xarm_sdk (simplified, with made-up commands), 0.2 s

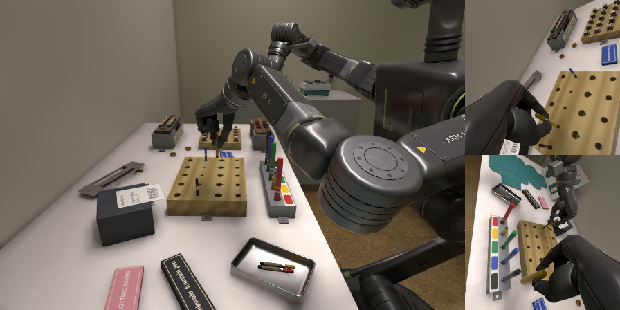R 411 -185 240, 0 0 -100, 57 82 0, 2, tips 15 34 124, 17 58 126, 7 45 63, -10 43 56, -22 42 51. L 567 6 172, 8 -6 -99, -74 66 -10, 0, tips 15 -37 124, 16 -54 126, 6 -44 63, -10 -41 57, -21 -41 52. Base. Camera 522 641 402, 1 -92 -39, -100 -1 1
right.set_servo_cartesian([411.4, -185.4, 240.1, 179.7, 0.0, 145.5])
right.set_gripper_position(20)
right.move_thumb(15.3, 34.1, 124.1)
right.move_index(16.7, 58.0, 125.6)
right.move_middle(6.5, 44.7, 62.8)
right.move_ring(-10.5, 42.9, 56.0)
right.move_little(-22.1, 41.9, 51.2)
left.set_servo_cartesian([567.3, 5.8, 172.1, -174.2, 0.4, -131.5])
left.set_gripper_position(0)
left.move_thumb(14.6, -36.9, 123.9)
left.move_index(16.3, -53.6, 125.9)
left.move_middle(6.2, -44.2, 63.4)
left.move_ring(-10.2, -40.9, 57.2)
left.move_little(-21.4, -40.6, 51.8)
base.move(0.0, 0.0, 0.0)

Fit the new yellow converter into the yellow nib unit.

right.set_servo_cartesian([411.3, -185.4, 240.1, 179.7, 0.0, 145.5])
right.set_gripper_position(0)
right.move_thumb(16.0, 45.0, 121.3)
right.move_index(18.1, 47.3, 121.8)
right.move_middle(6.5, 44.8, 62.8)
right.move_ring(-10.7, 43.0, 55.8)
right.move_little(-21.4, 41.1, 50.9)
left.set_servo_cartesian([514.7, 5.7, 195.0, -174.5, 0.3, -131.5])
left.move_thumb(15.8, -48.0, 119.9)
left.move_index(18.1, -42.7, 121.2)
left.move_middle(6.2, -45.1, 62.5)
left.move_ring(-10.4, -41.1, 57.1)
left.move_little(-21.0, -40.7, 51.3)
base.move(0.0, -0.1, 0.0)
